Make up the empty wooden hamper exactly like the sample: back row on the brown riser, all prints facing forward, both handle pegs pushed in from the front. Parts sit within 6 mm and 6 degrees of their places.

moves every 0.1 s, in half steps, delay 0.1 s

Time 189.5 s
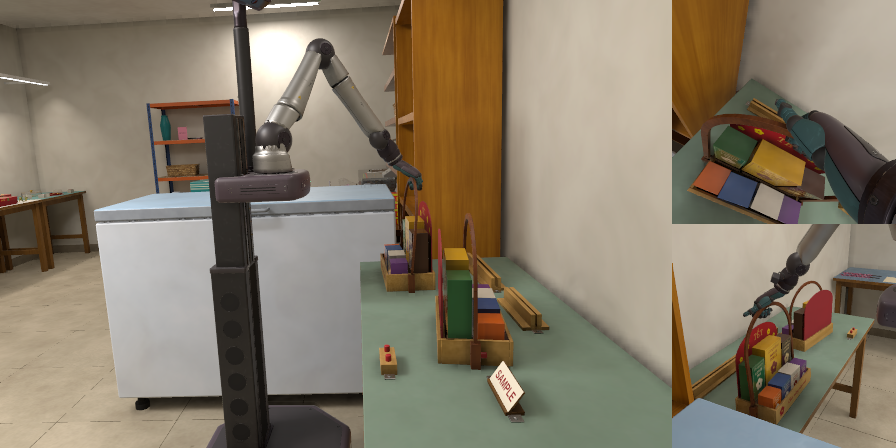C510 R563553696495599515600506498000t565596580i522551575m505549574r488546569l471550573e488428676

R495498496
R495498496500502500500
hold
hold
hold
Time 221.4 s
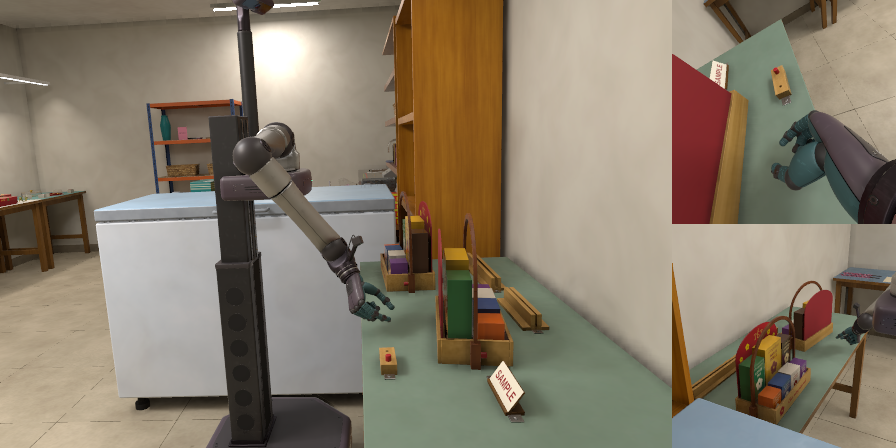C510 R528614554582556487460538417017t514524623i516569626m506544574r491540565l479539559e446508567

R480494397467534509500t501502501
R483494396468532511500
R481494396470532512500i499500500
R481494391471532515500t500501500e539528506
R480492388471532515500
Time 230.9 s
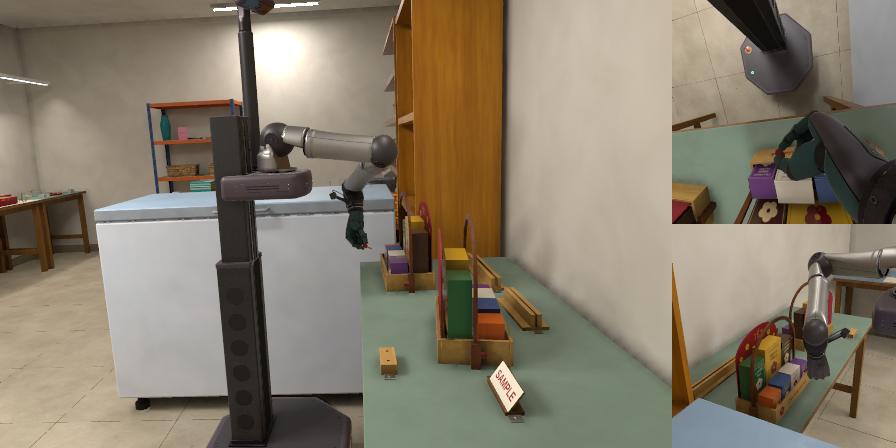C510 R520594680546549426455585528001t515536624i516560625m507545564r490542558l479541552e535511636

R515500538501506494500
R515500538501504494500
R515500538502506492500
R512498539502506492500
R513498537502506492500e501512534
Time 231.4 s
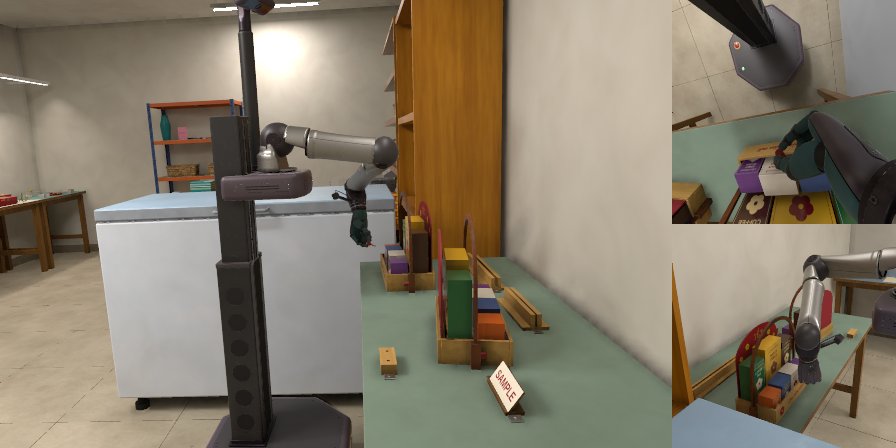C510 R523594690545547424461587531001t515536624i516560625m507545564r490542558l479541552e536512644

R513500537501506494500
R515500538501506494500
R513500537501506494500
R512498539502504492500
R512498539502504492500
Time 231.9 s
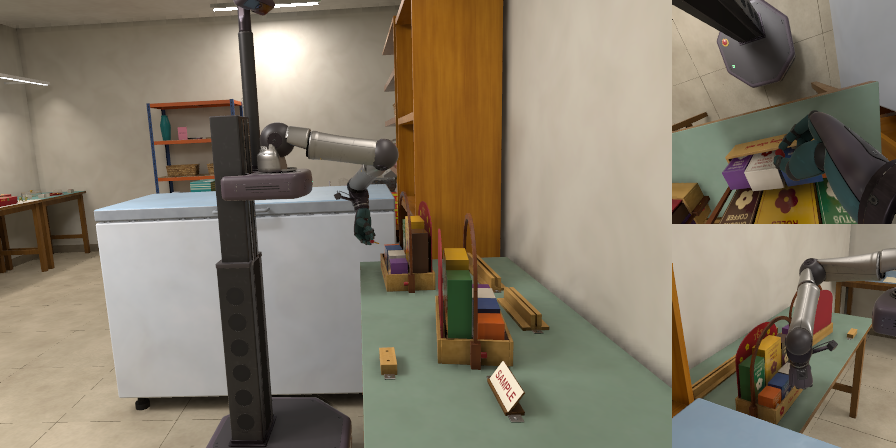C510 R527594699543545422467589533001t515536624i516560625m507545564r490542558l479541552e536514652

R515500538502506492500
R515500538501506494500
R515500538499506493500
R513500537499506493500
R511500532501504494500
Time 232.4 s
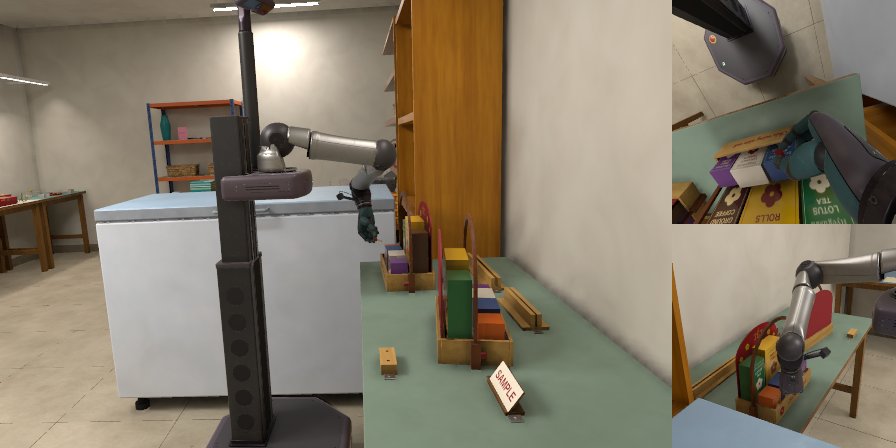C510 R531594708542542420474590534001t515536624i516560625m507545564r490542558l479541552e536514661

R507498519
hold
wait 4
R497498496
R496498494
hold
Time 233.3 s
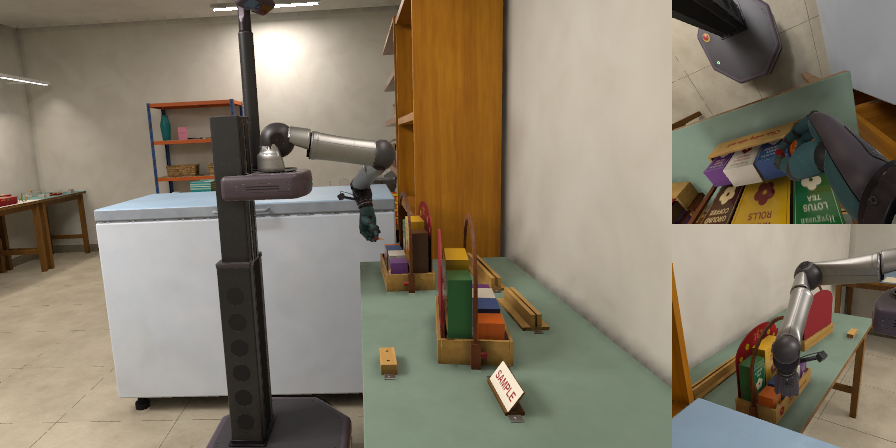C510 R531594710542542420475590535001t515536624i516560625m507545564r490542558l479541552e536514663

hold
hold
R498500499
Re503470517
Rt501508498i501495499e504434538
Re503408550
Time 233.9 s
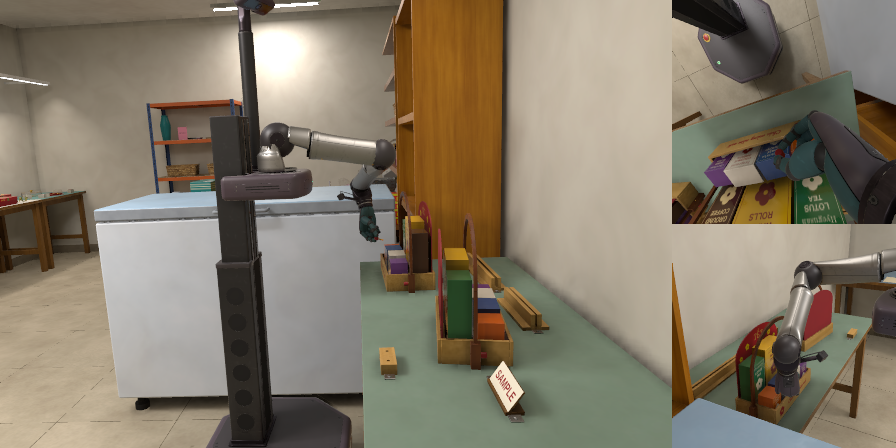C510 R531594710542542420475591534001t515536624i516560625m507545564r490542558l479541552e536509666

hold
hold
hold
hold
hold
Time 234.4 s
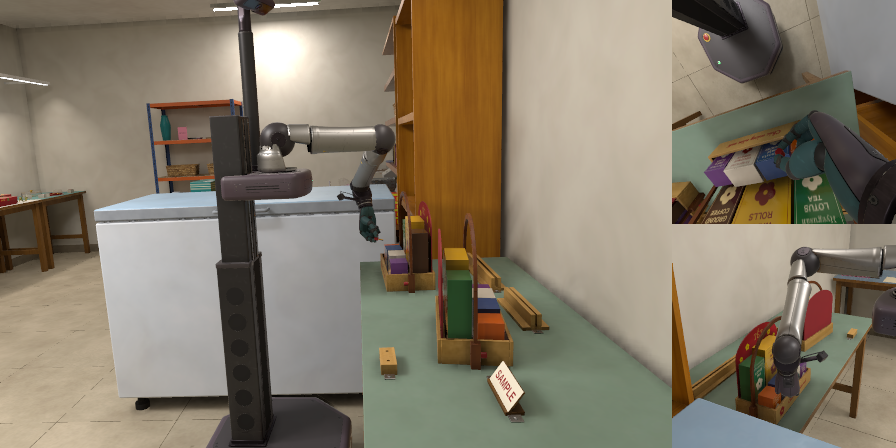C510 R531594710542542420475591534001t515538624i516561626m507545564r490542558l479541552e536501670

hold
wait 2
R497498496e480398575
Re434314657
Re372286716
R502496505501504498500e339348706
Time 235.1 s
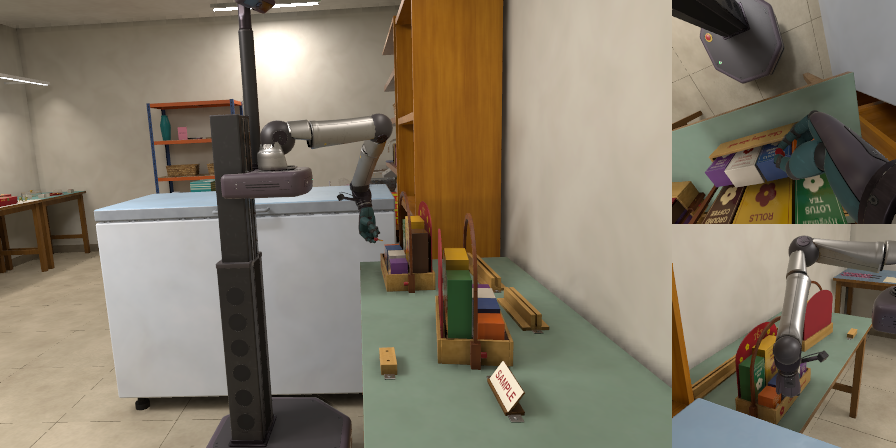C510 R531595709543541420474591533000t515538624i516561626m507545564r490542558l479541552e526477693

R511490519504506495500e384426631
R517494530503506493500
R518500533503506495500
R518504542501506494500
R524510569499510488500
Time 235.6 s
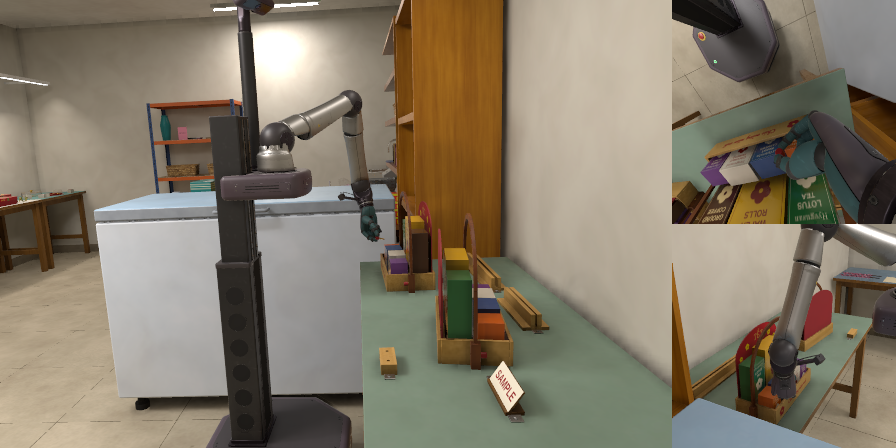C510 R534594715541541419479591535000t515538624i516561626m507545564r490542558l479541552e511469710

R533522593499514484500
R536546600498514481500
R533570584499514484500
R522596551499512484500
R515608519498512486500
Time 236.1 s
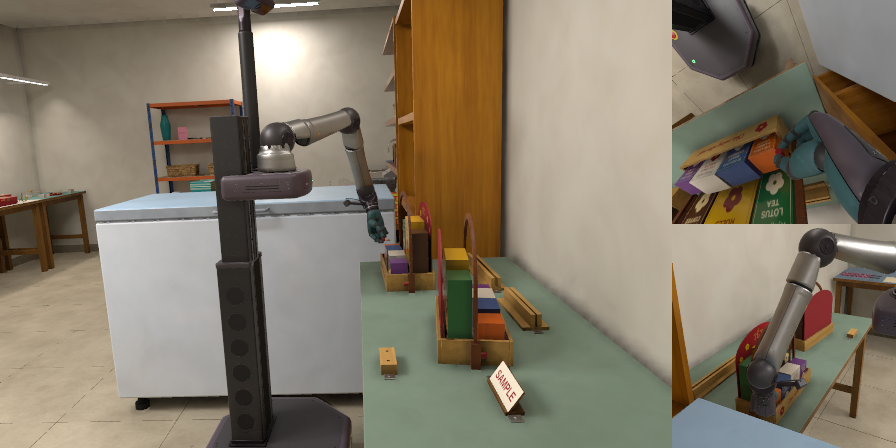C510 R541603734537535414493593535000t515538624i516561626m507545564r490542558l479541552e508492720

R520600492497508488500
R528578478498506490500
R522544482
R510518489
hold
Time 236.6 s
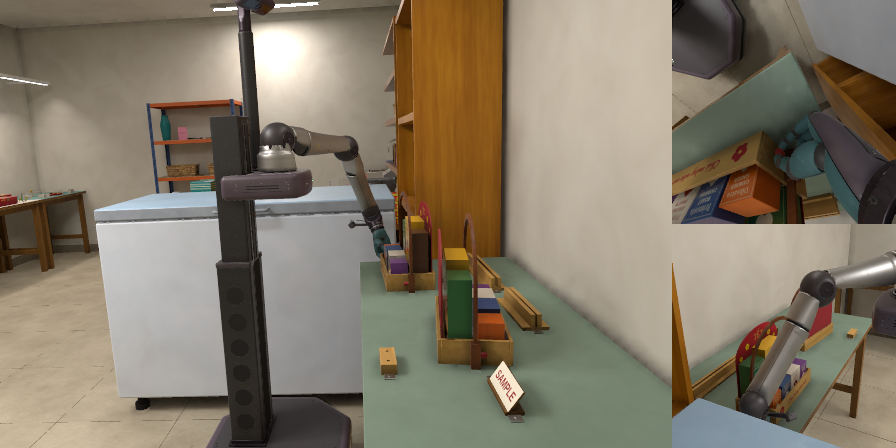C510 R546621733534531411502594534000t515538624i516561626m507545564r490542558l479541552e506510720

R499500497
Rt500506498i501492498
hold
hold
R498496499
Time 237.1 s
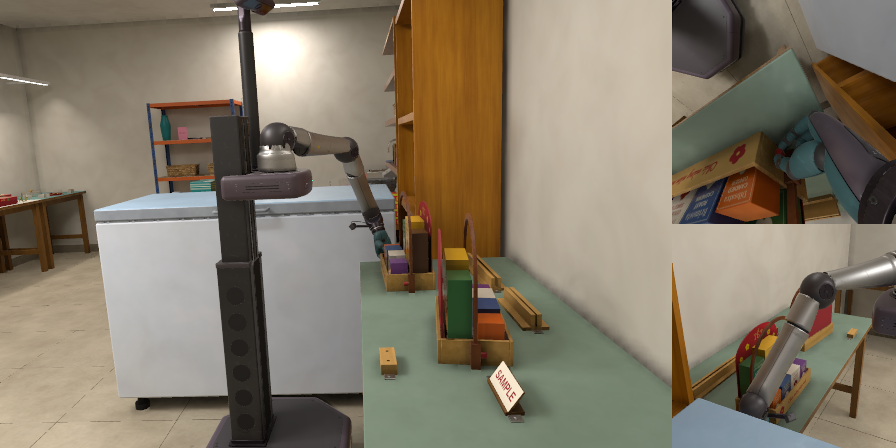C510 R546622733534531411502594534001t515537624i516561626m507545564r490542558l479541552e506510720

R500494500
R503492499502500501500
R503492499
R503494499
R503496499
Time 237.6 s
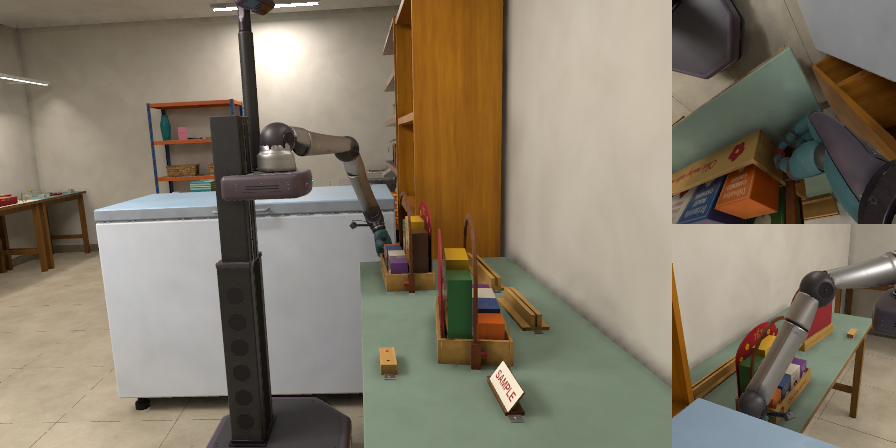C510 R547621733534532412502594535001t515537624i516561626m507545564r490542558l479541552e507509720

R504498497
R504498497
R505498498
R505498498
hold
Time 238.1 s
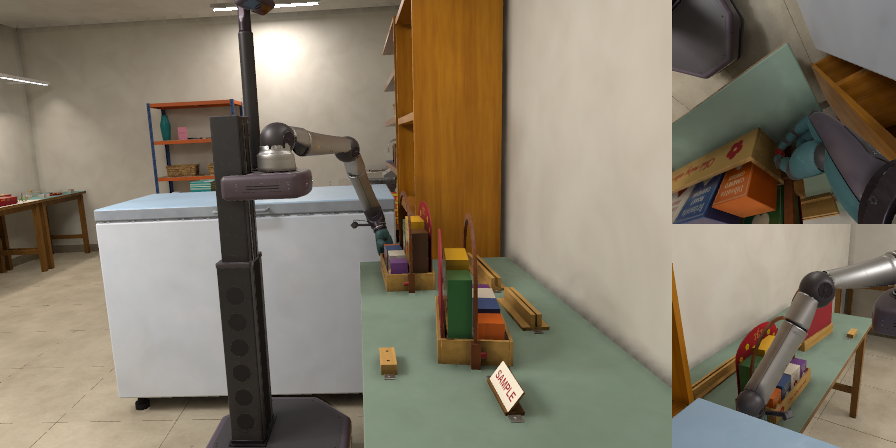C510 R548620733534532412502594535001t515537624i516561626m507545564r490542558l479541552e507509720

hold
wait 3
R502498496500498500500
R504498495500494500500
R505498494499488497500
R503500493501484494500
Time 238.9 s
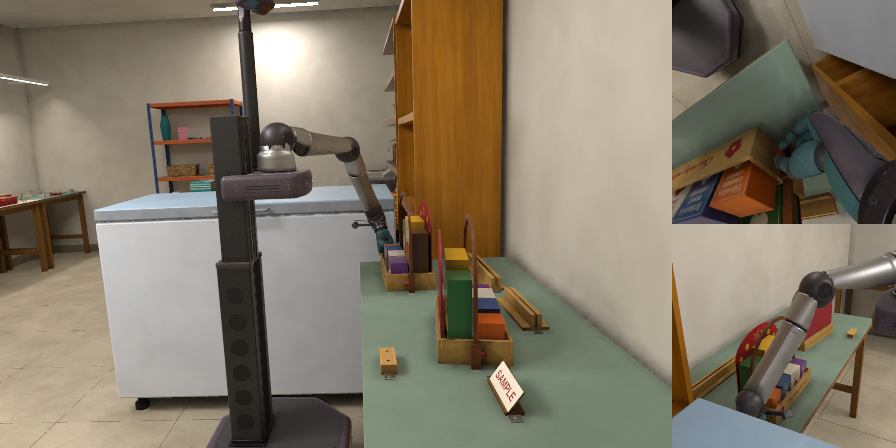C510 R549621733536532412501594535001t515537624i516561626m507545564r490542558l479541552e508509719

R503500493499482493500
R505500494499486493500
R503500495500492496500
R502498496501496498500
Rt501505498i500494498
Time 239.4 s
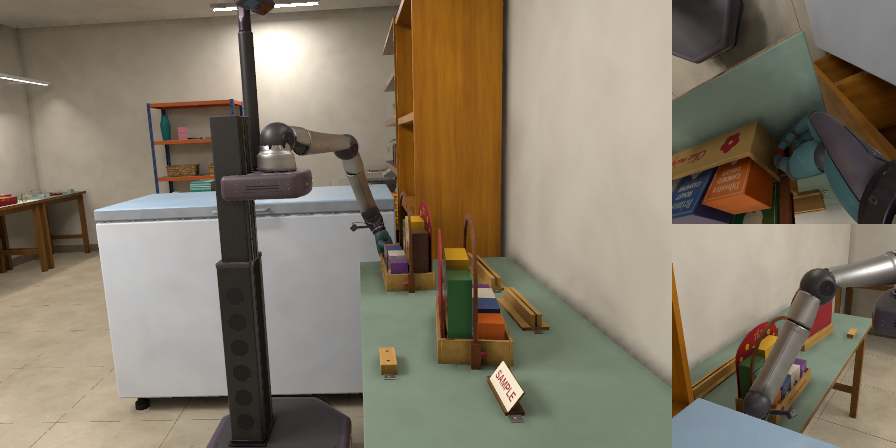C510 R551621732546530416502594534000t515537624i516561626m507545564r490542558l479541552e506507721

Ri500495498m500500501
Rt501503499i500496499m500499502r500499501l500500501
Rm500499503r500499502l500499502
hold
hold
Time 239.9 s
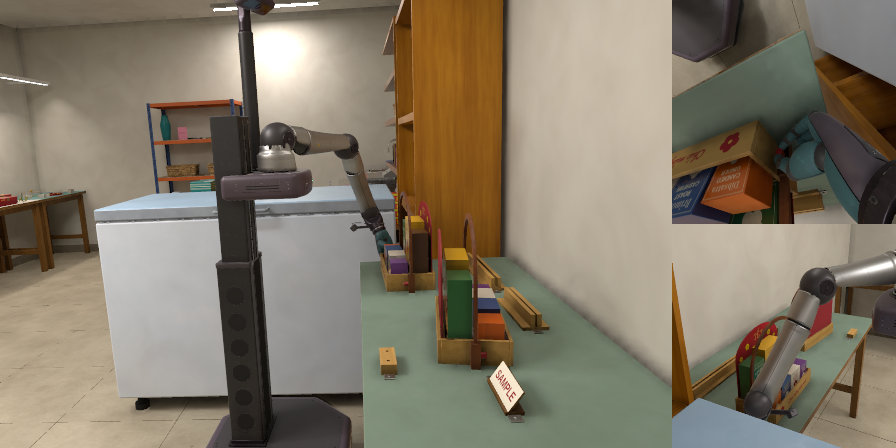C510 R551621732546530417501594534000t515537624i515562626m507544567r490541559l479540554e506507721

R498498499t500501500i500497499
Rt500500499i500500499m500500499r500500499l500501499
Rt500498500i500502500
R498498499t500498500i500503500
R498498504t500498500
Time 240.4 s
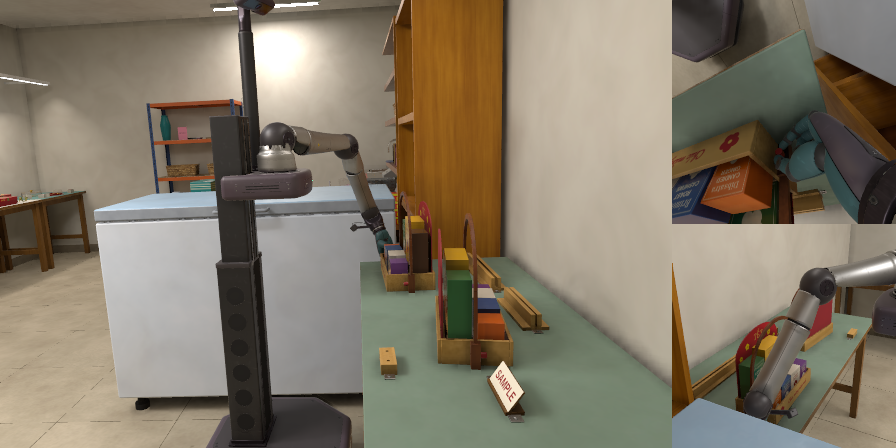C510 R551621732546530417501594534003t515536624i515563626m507544566r490541559l478541553e506507721

R498498508i500501500
R498496514t500498500i500499500m500500502r500500502l501499502
R495496515t500502501i500494500m499500508r500499507l501498507
R487498509r500499507e486504511
R478502500i500494500
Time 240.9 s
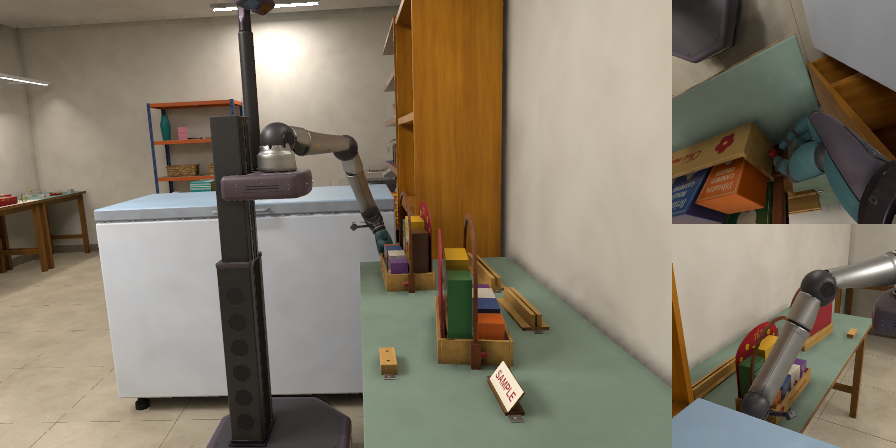C510 R550621735546530417501594535001t515535624i515560626m506543573r490540565l479539559e505508722

R477502493t500504500i501494500l500500501
R480502486t500505500i501494500
R489502486t500505500i501493499
R494502486i500496499
R503500490t501505498i501493498m500500499r500500499l500500499
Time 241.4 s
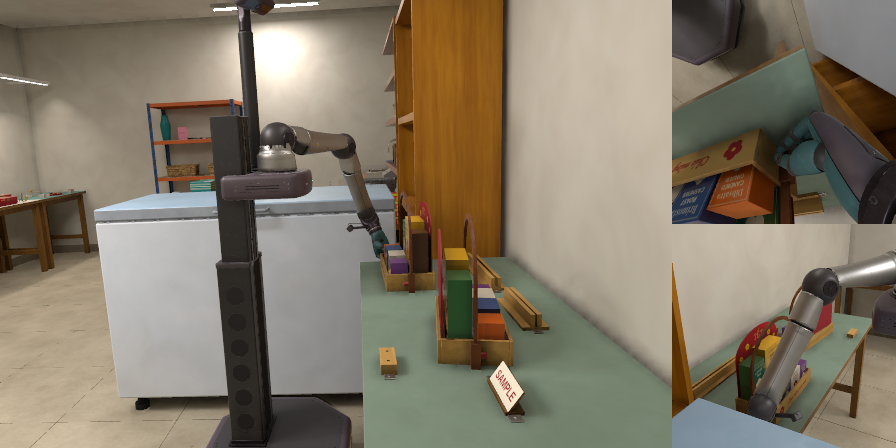C510 R547622733546530417501594534000t515540625i516553626m506544574r490540566l479539560e504506723

R505498494m500500497r500500497l500500497
R507498495
R504498495m500500497r500500497l501500497
R503498495t500505499m500500497r500501498l501501498
R504498495r500501498
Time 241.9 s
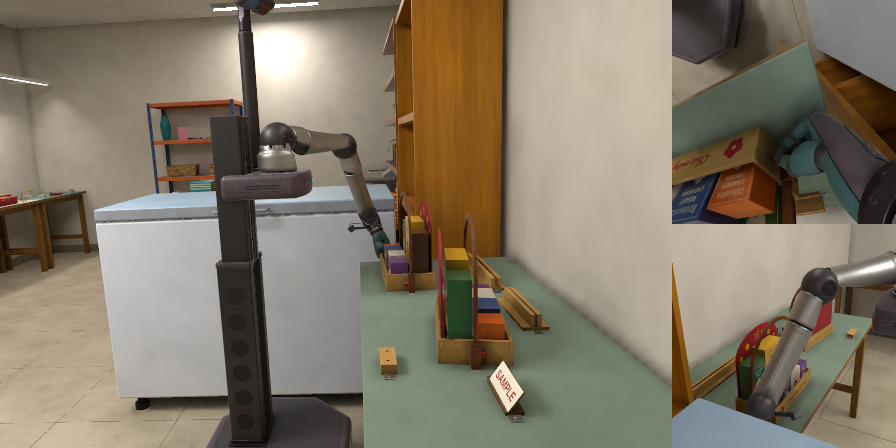C510 R548622732546530417501594534000t515540624i517551626m506544570r490541562l479539556e505506722

R506498496l500501499
R505498498
R504498497
R501498498t501506498i501494498m500500499
R496496503t501505498i501495498
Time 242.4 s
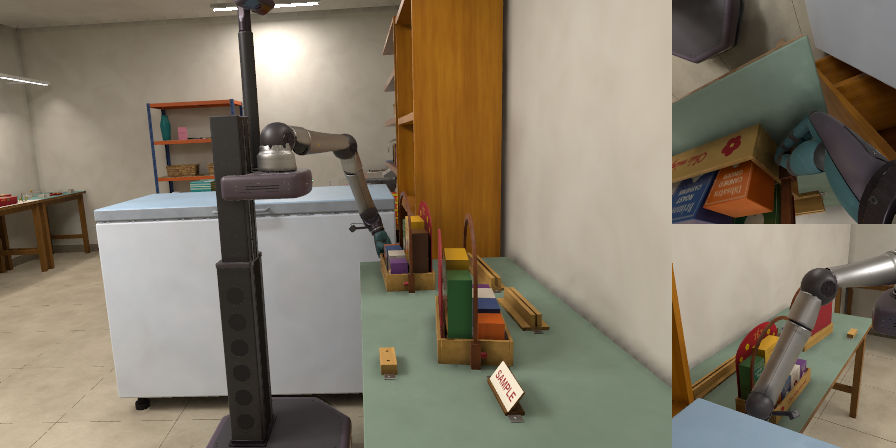C510 R550622732546530417501594534000t515540625i517552626m506544569r490541561l479540555e505507722

R491494509
R489492514
R489490514
R491492509
Rt501506498i501494498r499500499l500500499
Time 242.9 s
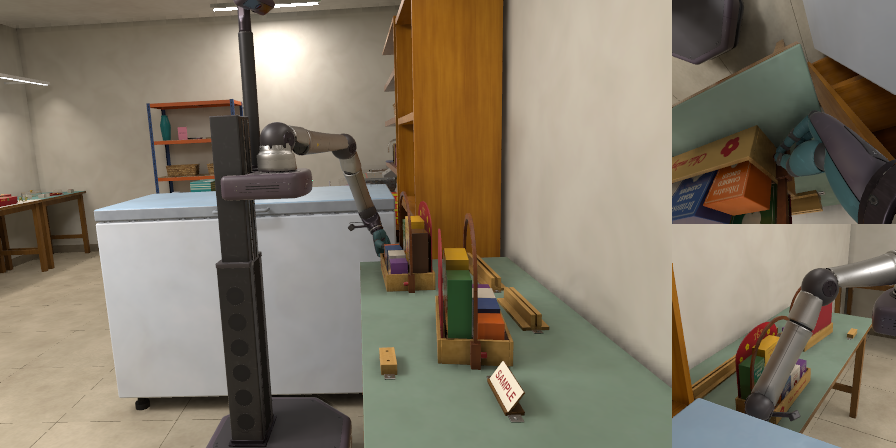C510 R548620735546530417501594534000t515541624i517552625m506544568r490541561l479540555e504506723

R497498501t501507498i501493498m500500499
Ri501492498m500500498r500501498l500500499
Rt500505499i500495499r500501498l500501499
Rr500500499l500500499
Rt500505498m500500501r500500501l501500500
R496496498l501499501
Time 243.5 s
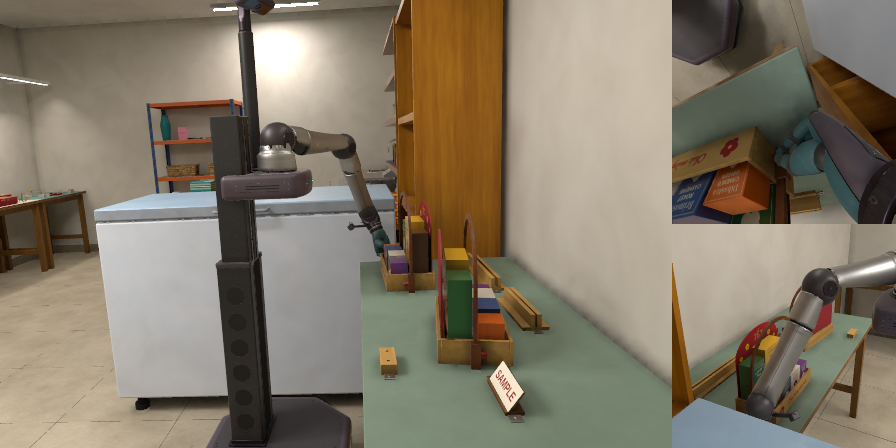C510 R548620735546530417501594534000t515540625i517552626m506544566r490542559l478541553e504507723

R491490505r500500501
R486480511i501496499m500500501
R480474515
R480472515t501504499
R477474502
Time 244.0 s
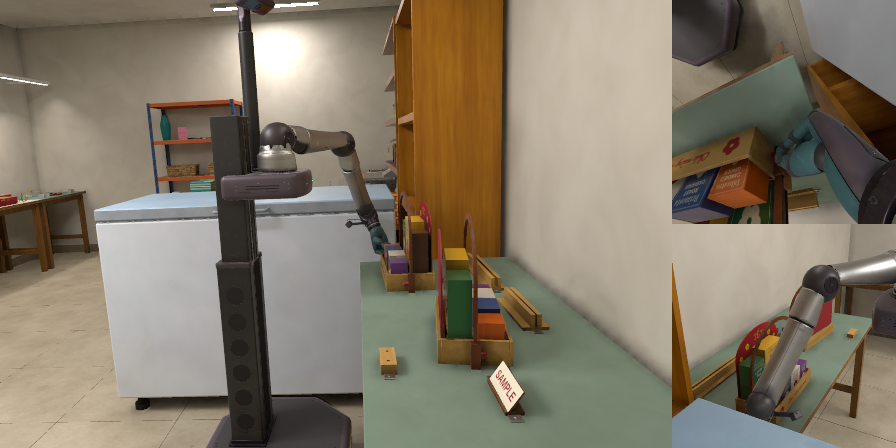C510 R545617738547530417501594535000t515540624i517551626m506544568r490541560l479540554e503503724

R475472492
R474472485
R475472483
R473474483
R473472483t500504498i500497499
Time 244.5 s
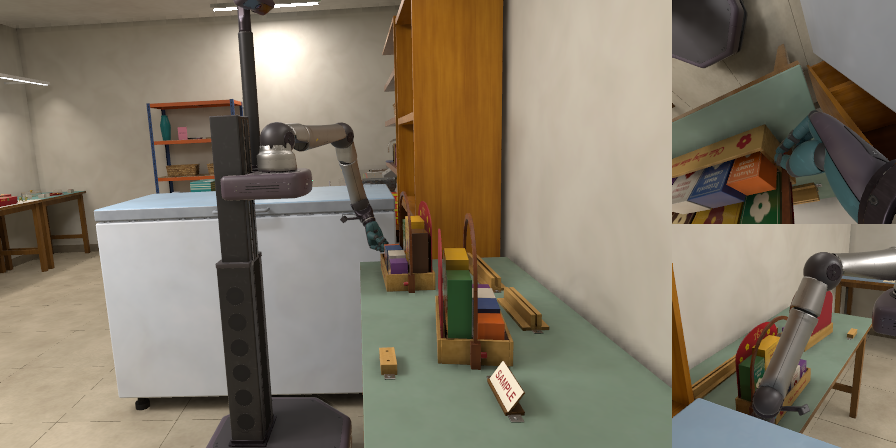C510 R540611735547530417501594535000t515540624i517551626m506544568r490541560l479540554e502494725

R473472483t500495500i500506501m500500502r500500502l500500501
R473472483t500479501i499523502m500500504l500500503
R473474483t500474501i498534501m500500506l500500503
R475472483t500474499r500500502l500500503
R476472482t500485499i499517498r500500502
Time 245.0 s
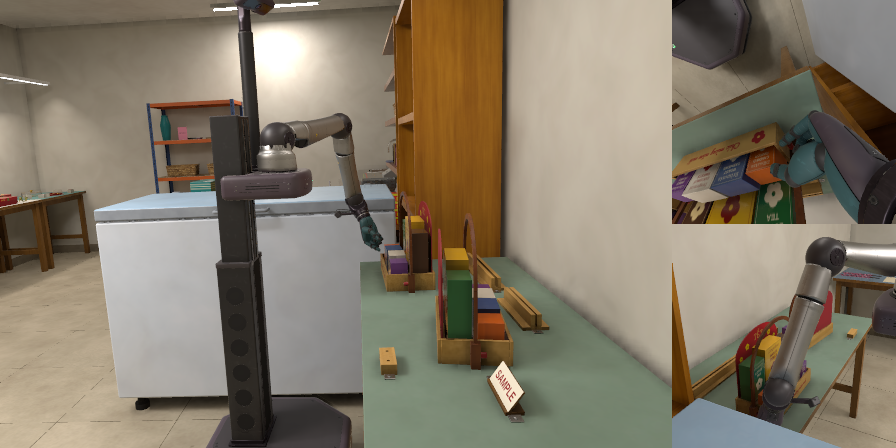C510 R534605732547530417501594535031t515515625i515579628m506544574r490541562l478540558e501485725

R475472483i500506498r500500502
R473474483t500498500r500500502l500500501
R473474483i500500499
R475474483r500499501
R475474483t500501500i500499499r500499501l501499501e483470503
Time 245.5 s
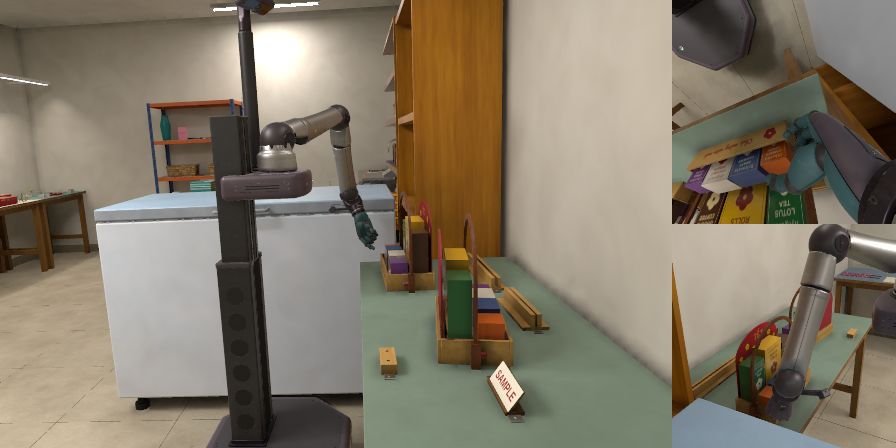C510 R529599728547530417501594535041t515508624i515585626m506544574r490541565l478540559e499478724

R475474483i500499500e474468508
R475474483e466468510
R475472483e466468510
R475472483e464470510
R475472483e467472509
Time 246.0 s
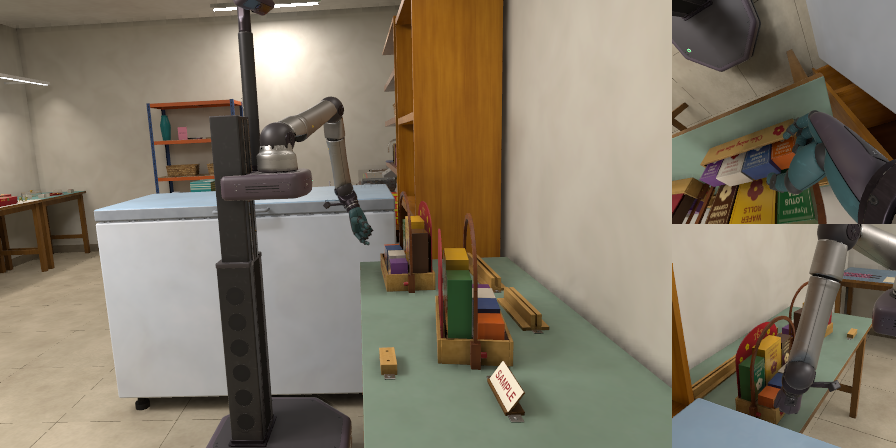C510 R523593725547530417501594535040t515509624i515584626m506544574r490540566l479539560e492470726

R476476484e468474507
R484482488
hold
hold
hold
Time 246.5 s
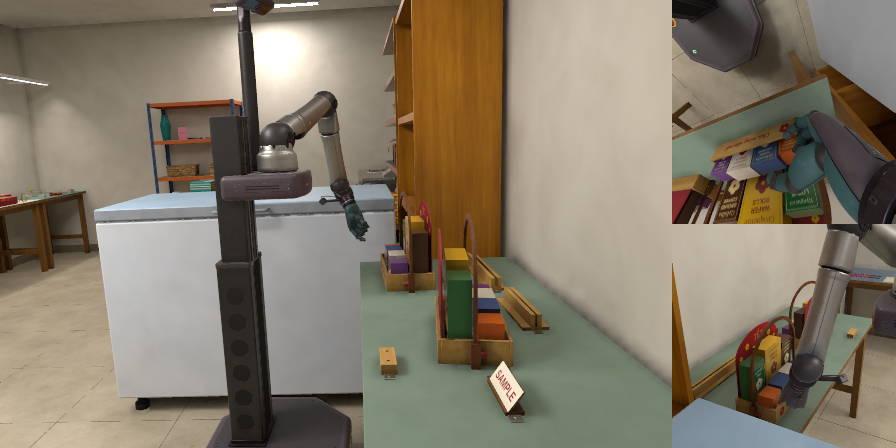C510 R520590723546530417501594535040t515509624i515584626m506544574r490540566l479539560e488466726

hold
hold
hold
hold
hold
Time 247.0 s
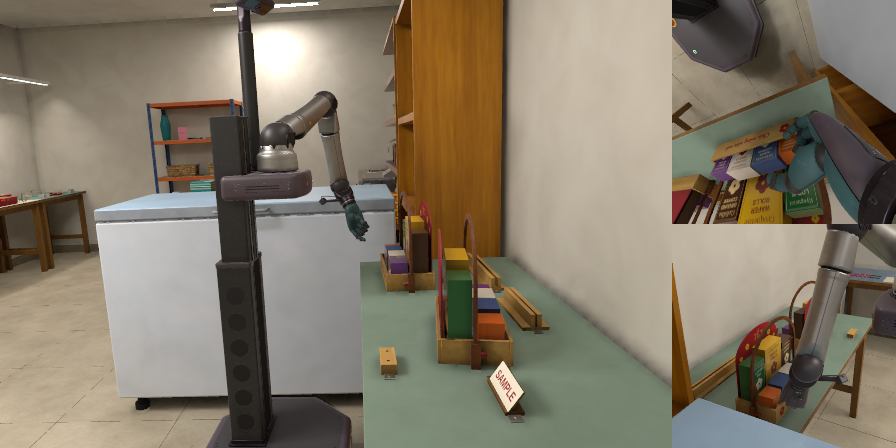C510 R520590723546530417501594534040t515509624i515584626m506544574r490540566l479539560e488466726

hold
hold
hold
hold
hold
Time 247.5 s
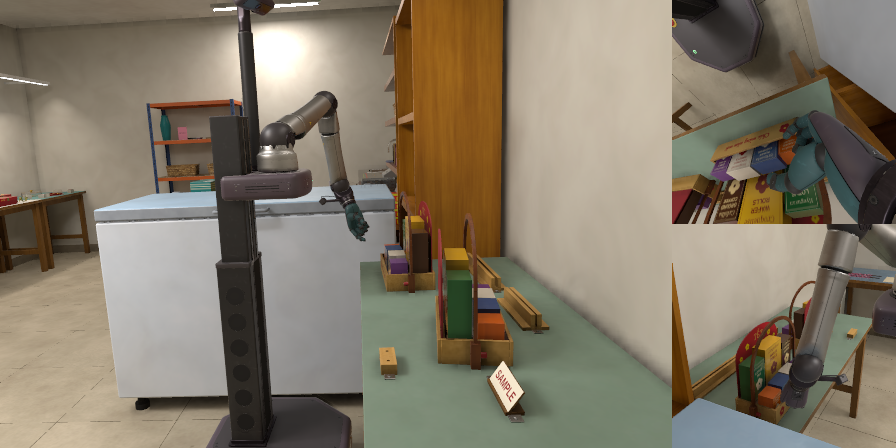C510 R520590723546530417501594534040t515509624i515584626m506544574r490540566l479539560e488466726

done
